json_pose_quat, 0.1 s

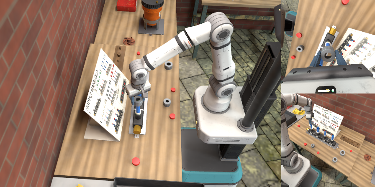R 498 117 197, 1 -1 -100, 89 45 0, 46. Base. Camera 476 941 1276, 1 -63 -78, -100 -2 1
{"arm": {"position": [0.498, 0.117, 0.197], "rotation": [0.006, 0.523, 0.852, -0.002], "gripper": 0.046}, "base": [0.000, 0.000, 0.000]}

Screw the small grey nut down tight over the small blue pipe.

{"arm": {"position": [0.497, 0.117, 0.182], "rotation": [0.005, 0.524, 0.852, -0.003], "gripper": 0.040}}
